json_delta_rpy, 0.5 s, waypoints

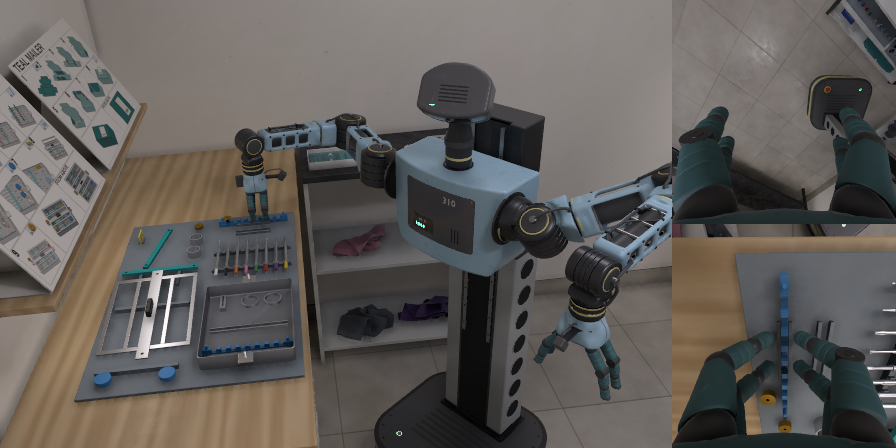R 230 -577 43, 0 0 -100, 60 80 0, 20, tips 19 -18 131, 19 18 131, -19 18 131, -19 -18 131. L 251 440 111, 0 0 -100, 0 -100 0, 112, tips 19 66 131, 19 -66 131, -19 -66 131, -19 66 131. Base. Camera 1131 837 980, -55 -66 -51, -74 67 -6

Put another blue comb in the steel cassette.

{"right": {"position": {"x": 0.0, "y": 0.7, "z": -11.3}, "index": {"index_x": 0.0, "index_y": 0.1, "index_z": -0.1}, "middle": {"middle_x": 0.0, "middle_y": 0.1, "middle_z": -0.1}, "ring": {"ring_x": 0.0, "ring_y": -0.1, "ring_z": 0.0}}, "left": {"position": {"x": -0.1, "y": 0.0, "z": 0.0}, "rotation": {"roll": -0.1, "pitch": 0.0, "yaw": 0.0}}, "base": {"forward": 0.0, "left": -0.3, "turn_left": 0.0}}
